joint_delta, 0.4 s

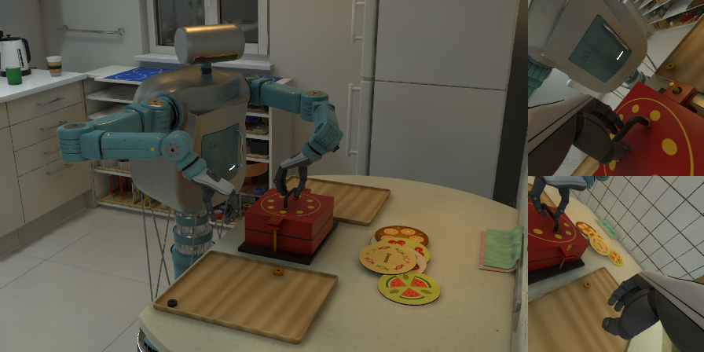R joints 91 92 -78 118 91 -55 1, 453 -390 961, -1 0 -100, 91 42 0, 21, tips 15 29 124, 24 65 125, 6 65 125. L joints 98 -2 -92 56 127 -95 -115, 453 -47 918, 0 -15 -99, 98 17 -2, 25, tips 15 -27 124, 24 -67 126, 6 -68 126. Torso joints 246. Base. Camera 1369 -1509 1614, -53 77 -35, 82 57 -1

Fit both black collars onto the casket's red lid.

R500500500500500500500501t500500500i500500500m500500500 L503500502501501498502503t500501500i500499500m500499499 B500500500
